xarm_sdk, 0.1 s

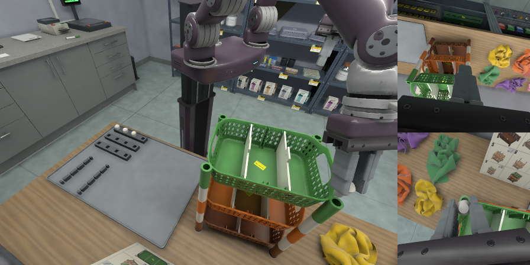R 629 -353 413, 36 -26 -90, -60 -80 -1, 23. L 416 -2 480, 13 -34 -93, 93 37 -1, 0. Base. Camera 567 -671 680, -52 51 -68, 67 74 5
right.set_servo_cartesian([629.2, -353.1, 413.2, -179.6, -26.3, -36.9])
right.set_gripper_position(211)
left.set_servo_cartesian([416.2, -2.0, 480.1, -179.7, 21.2, 111.6])
left.set_gripper_position(0)
base.move(0.0, 0.0, 0.0)

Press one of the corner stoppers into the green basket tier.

right.set_servo_cartesian([632.4, -355.4, 409.5, -179.5, -26.6, -36.9])
right.set_gripper_position(5)
left.set_servo_cartesian([416.2, -2.2, 480.0, -179.7, 21.2, 111.5])
base.move(0.0, -0.1, 0.0)
